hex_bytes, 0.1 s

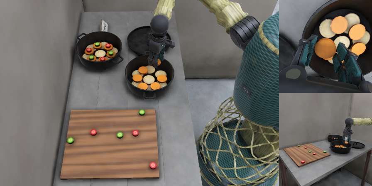R 85 1074 1095, -3 100 2, -52 0 -85, 51. Base. Camera 1993, 0 78 63, 100 0 0

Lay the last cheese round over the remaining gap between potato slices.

7FF7FB8348008008008D4800800800
